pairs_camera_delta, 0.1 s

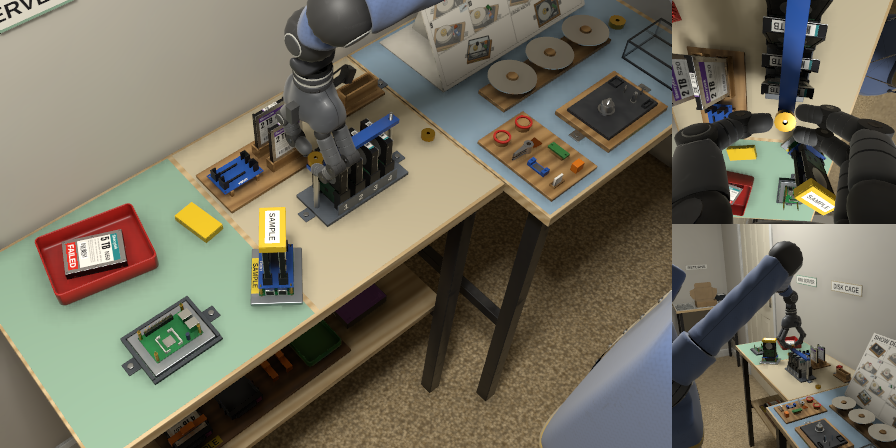R -34 -104 1397, 0 61 79, 67 59 -45, 25, tips 0 -24 159, 15 22 160, -15 23 160. Camera 1170, 0 -61 -79

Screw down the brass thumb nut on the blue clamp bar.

position x=+0 y=+0 z=+0 rotation rx=+0.5 ry=-16.1 rz=-21.0 thumb thumb_x=+0 thumb_y=+0 thumb_z=+0 index index_x=+0 index_y=+0 index_z=+0 middle middle_x=+0 middle_y=+0 middle_z=+0
